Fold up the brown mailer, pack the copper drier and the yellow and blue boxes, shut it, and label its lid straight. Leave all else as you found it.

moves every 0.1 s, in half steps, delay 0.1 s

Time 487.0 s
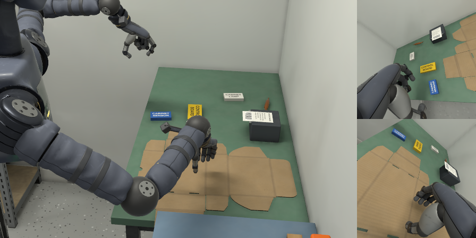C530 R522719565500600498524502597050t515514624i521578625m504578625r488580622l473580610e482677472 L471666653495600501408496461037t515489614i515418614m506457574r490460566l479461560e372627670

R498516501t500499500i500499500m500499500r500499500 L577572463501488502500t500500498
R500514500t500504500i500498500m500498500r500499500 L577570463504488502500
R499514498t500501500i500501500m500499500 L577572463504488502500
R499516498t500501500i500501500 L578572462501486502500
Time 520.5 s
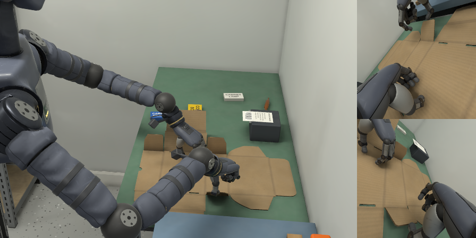C530 R541724545518598509554483582037t514512612i515582613m507543575r490540566l478539560e474683456 L515736591503600499415503553034t516471622i520422626m504424625r488424622l472423610e426681646

R507498565t502502500 Lt498516502i501509500
R507512565500502500500 Lt498517502i501510499
R507522560t501500500 Lt498517502
R506534552t501500500 Lt497517502i500510499
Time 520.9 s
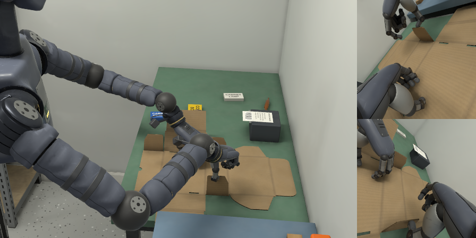C530 R542722558518598509555483582035t516513612i515582613m507543575r490540566l478539560e477683467 L516736591502600499415502552037t516476623i521423626m504425625r488424622l472423610e427681646

R506546542t500499500 Lt498517502
R506554534t500499501 Lt498517501
R506558527 Lt499517501
R502544518t499499501 Li499501500
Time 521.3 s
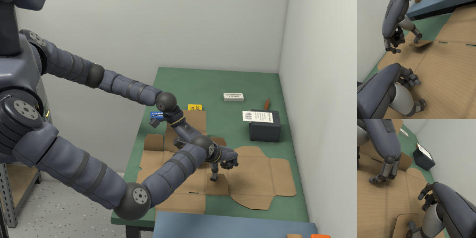C530 R542730567518598509555483582035t516513612i515582613m507543575r490540566l478539560e477685477 L515736592501600500415500553037t514480624i521430625m504425625r488424622l472423610e427680646

R502522506 Lt500514501i499500500
Li499499500
Lt501510501i500498500
R504508502t500499500 Lt502508501i500497500
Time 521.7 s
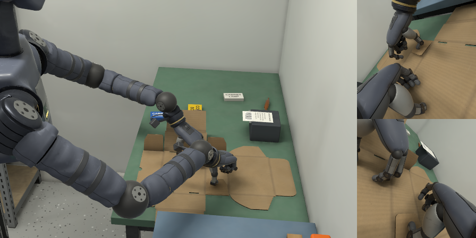C530 R542735569518598509555482582036t515512612i515582613m507543575r490540566l478539560e476686480 L515736591500600501415500553045t513487625i521430625m504425625r488424622l472423610e427680646

Rt500498501 Lt502506500
Lt502505500i500496500
Lt503504501i500496501
Lt503503501i500495501
Lt503502501i500495501m500501501
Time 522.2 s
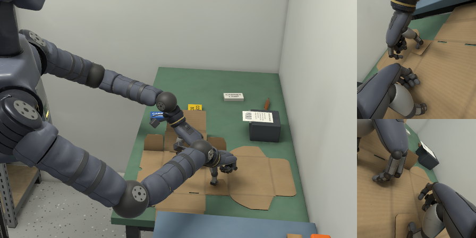C530 R542735569518598509555483582037t515512612i515582613m507543575r490540566l478539560e476686480 L515736592500600501415499553045t513486625i521428625m504424625r488424622l472423610e428680646

Lt503502501i500495501
Lt503501500i500495501
Lt503500500i500494501
Lt504499500
R503488493 Li500494501
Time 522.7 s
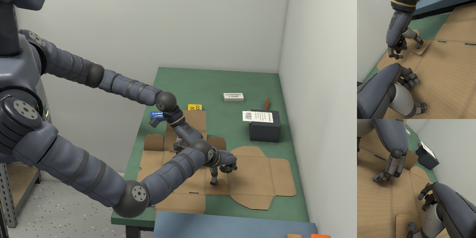C530 R542735569518598509555483582037t515511612i515582613m507543575r490540566l478539560e476686480 L515736592500600501415500553045t514485625i521427625m504424625r488424622l472423610e427680646

R503458483 Lt504498500m500502500
R505436475 Lt504497500i500493501
R503432472 Lt504496500
R502434467t500501499 Lt504495500
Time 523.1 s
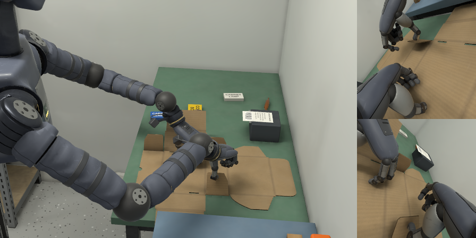C530 R542725565519598509555482582038t515510613i515582613m507543575r490540566l478539560e477685475 L515736592501600501415500553045t514485624i521427625m504425625r488424622l472423610e427680646

R504438466e513474458
R503460476 Lt504494500
R503486491 Li499493500
Lt504493500i499493501
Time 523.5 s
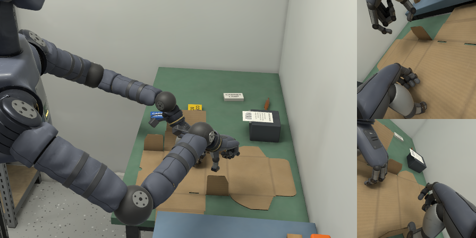C530 R541713558519598509555482582037t515511612i515582613m507543575r490540566l478539560e479680467 L514736592501600501415500553044t514484624i521426625m504425625r488424622l472423610e427680646

R507504503
Lt504493500
Lt505492500
R507506503
R509508503 Lt505491500
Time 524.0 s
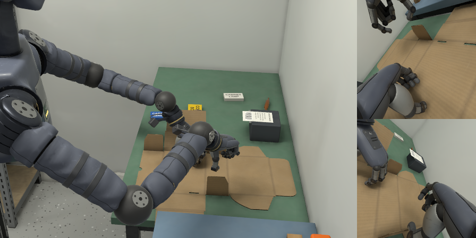C530 R541713558518598509555482582037t515511612i515582613m507543575r490540566l478539560e479680467 L514736592501600501415500553044t515484624i521425625m504426625r488424622l472423610e427680646

R512510504
Lt505491500m500499500
hold
Li499496501
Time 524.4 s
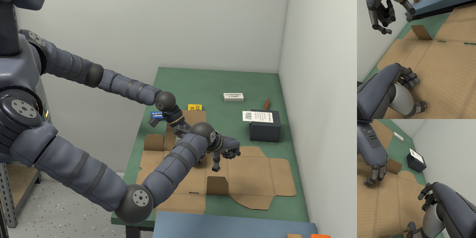C530 R542714559518598509555482582037t515511612i515582613m507543575r490540566l478539560e479680468 L514736592500600501415500553043t515483625i521424626m504425625r488424622l472423610e427680646

Lt505490499
R498506497 Li499496500
R466508474
R436508454
R420508445500498500500 Lt505490499i500498501
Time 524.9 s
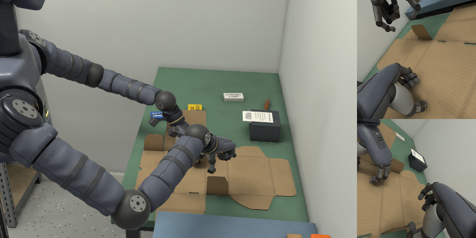C530 R536714555519598509555482582037t515511612i515582613m507543575r490540566l478539560e478681464 L514736593500600501415500553044t515482625i521423625m504425625r488424622l472423610e427680646

R417512447
R416526460499498503500 Lt505489498
R415538473 Li500499500
R412546484 Lt503491499i500499500
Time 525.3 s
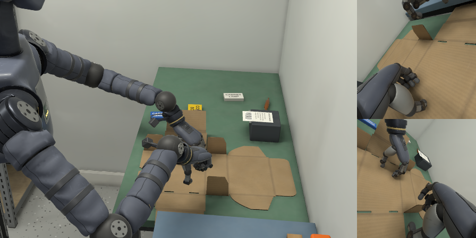C530 R517717545519598509554482582037t515511612i515582613m507543575r490540566l478539560e468686448 L514736592501600500415500553040t517479624i521424626m504425625r488424622l472423610e427680646

R412550487 Lt501494499i500499500
R412550487
R415550487 Lt500495500i500500501
R413550488e445522474 Lt500496500i500501501
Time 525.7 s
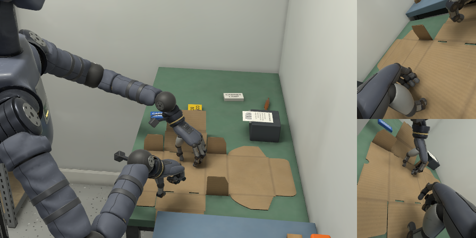C530 R497727541519598509554482582037t515511612i515582613m507543575r490540566l478539560e456692441 L514736592501600500415501553039t518478624i521424625m504425625r488424622l472423610e427680646

R421548490e448518479 Lt499496500
R456538496 Lt499497500
R488530501 Li501501500
R505526504 Lt498498500
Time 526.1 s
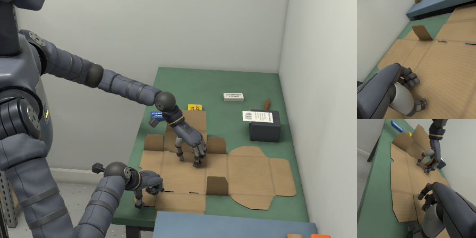C530 R483735539519598509554482582037t515511612i515582613m507543575r490540566l478539560e445696436 L514736592501600500415501553039t517478624i520424626m504425625r488424622l472423610e427681646

R506524506
R506516508 Lt497499500
R507512510 Lt497499501
R507510514
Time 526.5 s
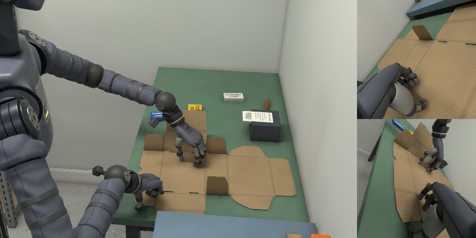C530 R483738540518598509554482582036t514512611i515582613m507543575r490540566l478539560e444697437 L515736592501600500415501552039t517479624i521424625m504425625r488424622l472423610e427680646

R507508514t502499502 Lt496500501i501502501
R507498510
R506486508 Lt496501500
R506464516t504501501 Lt496501500
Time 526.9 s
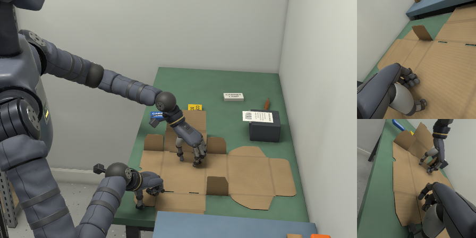C530 R484737542518598508554483583038t513510613i515582613m507543575r490540566l478539560e445698439 L515736592500600500415500552039t516479625i521426626m504425625r488424622l472423610e427680646

R506448523 Lt496501500
R506446534t504504499 Lt496501500i502500500
R507452546t504505499 Lt496501500i502499500
R507462558t504506498
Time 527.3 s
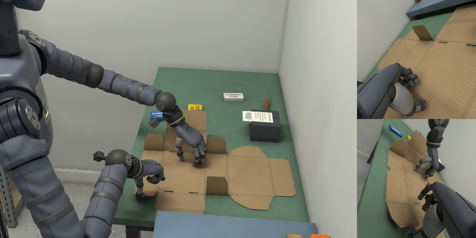C530 R484727546518598509554483583041t514507614i515582613m507543575r490540566l478539560e449698443 L515736592501600500415500552040t515480624i521427626m504425625r488424622l472423610e427681646

R509476564t505507498 Li501499500
R511494570t505507498 Lt497502500i501499500
R511512570
R512528564e505514554 Li500499500
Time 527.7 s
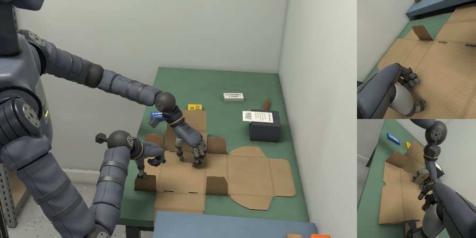C530 R484720558518598509553483583032t517516610i515582613m507543575r490540566l478539560e455700456 L514736592501600500415500552039t514480624i522426625m504425625r488424622l472423610e427681646

R511540555t501497502e499512546 Lt497503501
R508552545t500493503e492512534
R507552539t499495502 Lt498504501
R507556532t499496501
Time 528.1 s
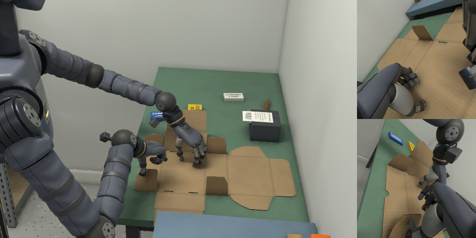C530 R485728569518598509554483583035t518514612i515582613m507543575r490540566l478539560e455703466 L514736592500600501415500552039t514480624i522426625m504425625r488424622l472423610e427681646

R506554523t498497501
R504534514 Li499498501
R503514505t498498501 Lt498505501
Rt500499501
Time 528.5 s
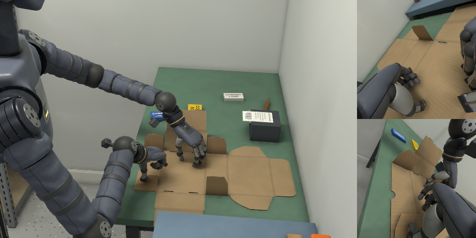C530 R485735573518598509554482583038t515511612i515582613m507543575r490540566l478539560e453705470 L514736592500600501415500553039t514480624i521426625m504425625r488424622l472423610e427680646

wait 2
Rt501499502 Lt500506501
hold
R507506500 Li500497501
R507480493 Lt500507501
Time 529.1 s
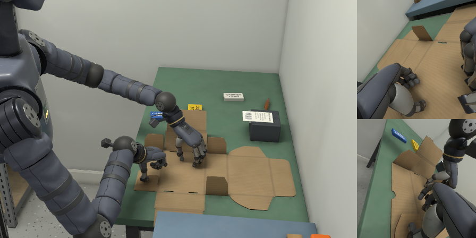C530 R485735573518598509554483583037t514511612i515582613m507543575r490540566l478539560e453705470 L514736592500600500415500553039t514480624i521426625m504425625r488424622l472423610e427680646

R507450481t501499501
R504432473 Lt500507501
R502434470t500501500 Li499495500
R502436467t500501499
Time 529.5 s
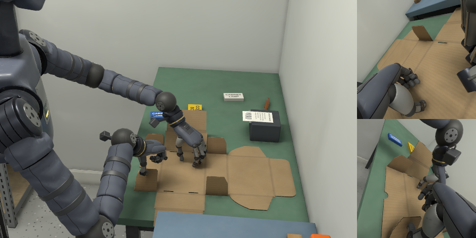C530 R485724568518598509554482582038t515510613i515582613m507543575r490540566l478539560e455703467 L515736592500600500415500553040t514481624i521427626m504425625r488424622l472423610e427680646

R503442469
R505466482 Lt501507501
Lt501508501
hold
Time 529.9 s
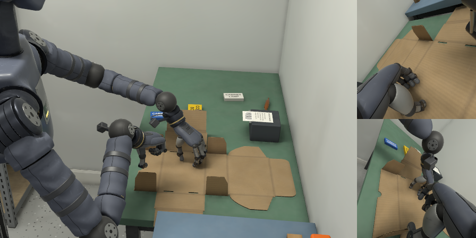C530 R485714562518598509554482582037t515511613i515582613m507543575r490540566l478539560e458701463 L515736592500600501415500553040t514480624i521426625m504425625r488424622l472423610e427680646

Li500496501
hold
Lt501508500
R502502503
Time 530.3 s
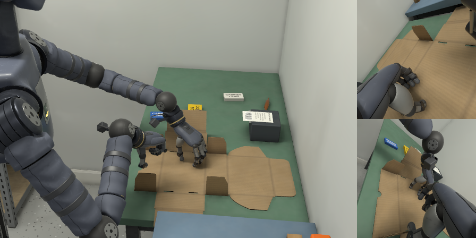C530 R485714562518598509554482582037t515511613i515582613m507543575r490540566l478539560e458701463 L515736592500600501415500553040t515480624i521426625m504425625r488424622l472423610e427680646

Lt501508500i500495501
R502502503 Lt501508501
hold
hold
hold
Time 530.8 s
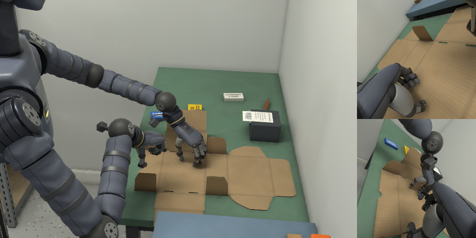C530 R484714563518598509554482582037t515511613i515582613m507543575r490540566l478539560e458701464 L515736592501600500415501553040t515481624i521426625m504425625r488424622l472423610e427680646

Re490508507
R505502504e466526518
Re445538529
Re437540535
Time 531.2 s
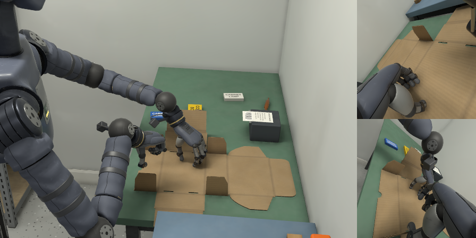C530 R485714563518598509554482582037t515511613i515582613m507543575r490540566l478539560e455703465 L515736592501600500415501553041t515481624i521426625m504425625r488424622l472423610e427680646

Re435538539 Li499494500
Re439530538
hold
Li500495501
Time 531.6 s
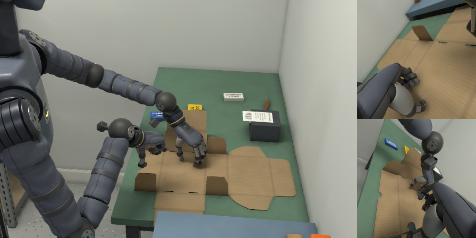C530 R484714563518598509554482582037t515511613i515582613m507543575r490540566l478539560e441711473 L515736592500600500415500553041t515481624i521424625m504425625r488424622l472423610e427680646

R506502501
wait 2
Rt501501500i500501501 Lt500508502
Rt520511503i500513503m499500509r500500502
Rt544531498i503530502m498517538r500503524l501498507 Li500496501
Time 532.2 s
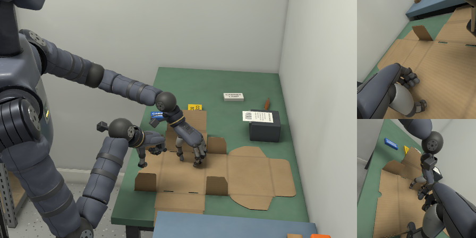C530 R485714563518598509554482582037t516511613i515583614m506543575r490540567l478539560e440711474 L515736592500600500415500553041t515480624i521424625m504425625r488424622l472423610e427680646

Rt553552485i505549491m497565549r496536551l495513535
Rt537565469i508546482m499599525r492588539l485551543
Rt504565462i509529484m500593490r492596511l480577522 Lt500509500
Rt486545473i507512490r497567486l482568495
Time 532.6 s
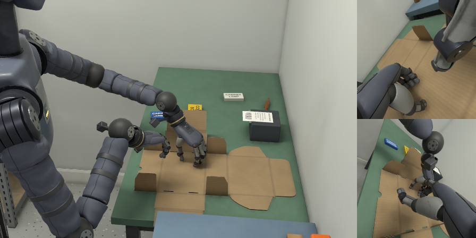C530 R485714563518598509554482582044t575569595i521636604m504620624r484596621l470565603e440711474 L515736592500600501415500553041t515480625i521424626m504425625r488424622l472423610e427680646

Rt485523485i504505495r500524485l494536485 Li501497500
Rt489508497i501502497m500505495r501510491l501512491
Rt494503500m500502498r500507493l502506494
Rr500505495l501505495e534486479 Lt499509501
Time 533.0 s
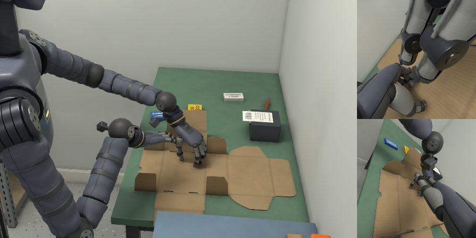C530 R485714563518598509554482582031t559603574i527643597m504653603r482642601l460618590e441711474 L515736592500600500415500553041t516481624i521424625m504425625r488424622l472423610e427680646

Re567468460
Rt501500500e578456455 Li500498501
Re574448460
Rt499500500e572444467
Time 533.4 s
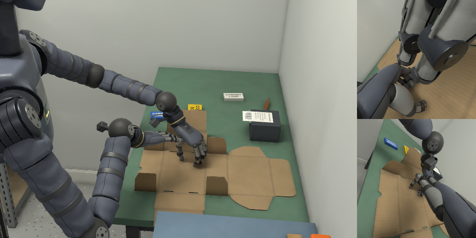C530 R485714563519598509554482582030t557603575i527643597m504653602r482645598l460623585e452705467 L515736592500600500415500553041t516481624i521425625m504425625r488424622l472423610e427680646

Rt497501500e569442471
Re567438477 Lt499508501
Rt496502500e563436482
Rt501500500e557432488 Lt498508500
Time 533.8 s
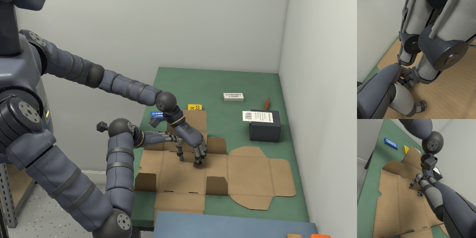C530 R485714563519598509554482582029t555604575i527643597m504653602r482645597l460623585e467693461 L515736592501600500415500553041t516481624i521425626m504425625r488424622l472423610e427680646

Re555430492
Re542442498 Lt498507500
Rt501500500 Li500497500
hold
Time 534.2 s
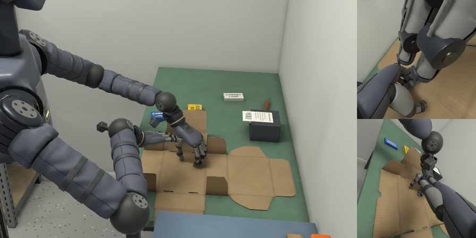C530 R485714563519598509554482582030t556604574i527643597m504653602r482645597l460623585e478679459 L515736592501600500415501553042t515482624i521425626m504425625r488424622l472423610e427681646

Rt501500500
Rt497501500
Lt498506501
R501508502501492494500t499500500
R498512497503480486500
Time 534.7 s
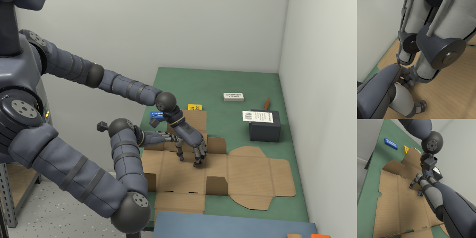C530 R485714563518598509554482582029t555604574i527643597m504653602r482645597l460623585e478678459 L515736592501600500415501553042t515481624i521425625m504425625r488424622l472423610e427681646

R496516493504472481500
R496518493504470478500e492492462
R497518495507470478500e490490463 Lt498505501i500499501
R497518495507470478500
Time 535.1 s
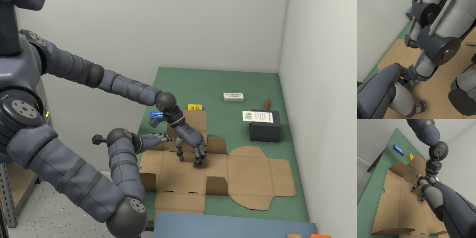C530 R483716561529594516535474590030t555604574i527643597m504653602r482645597l460623585e477678452 L515736592501600500415500553042t515481624i521425625m504425625r488424622l472423610e427681646

R496518493506470479500
R497518492506470479500
R498518494506470479500 Lt498505502i501499501
R498520494504470478500
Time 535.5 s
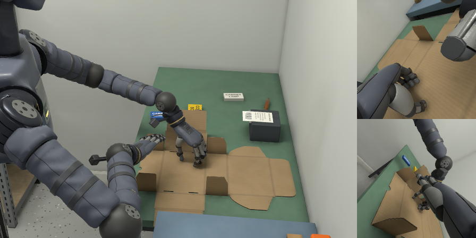C530 R482719560539587529509465593030t555604574i527643597m504653602r482645597l460623585e474676445 L515736592501600500415501553041t515481624i521425625m504425625r488424622l472423610e427680646

R498520494504470478500
R498522494506472479500
R498546497501476483500 Lt498506500i501499500
R498582501494484487500
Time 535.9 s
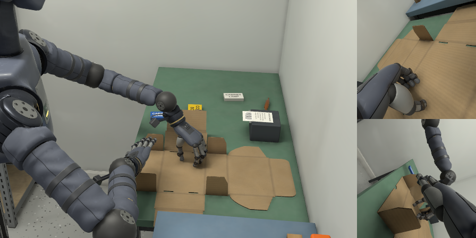C530 R481723559546579541482463591030t555604574i527643597m504653602r482645597l460623585e471675440 L515735592500600500415500552041t515480625i521425626m504425625r488424622l472423610e427680646

R502582503493490493500
R509552503 Li500499500
R516530502
R517524501
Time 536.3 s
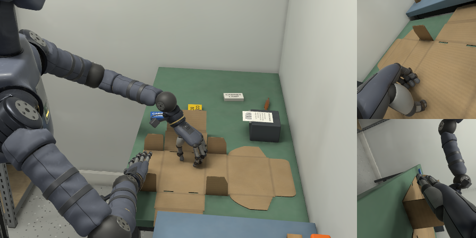C530 R481737559547577543471467590030t555604574i527643597m504653602r482645597l460623585e468681441 L515736592500600500415500552041t516481625i521425626m504425625r488424622l472423610e427680646

R525512498502504503500
R538502496503508505500 Lt498506500
R550494496506510508500 Lt498507500i501501500
R557490496506510513500 Lt498508500
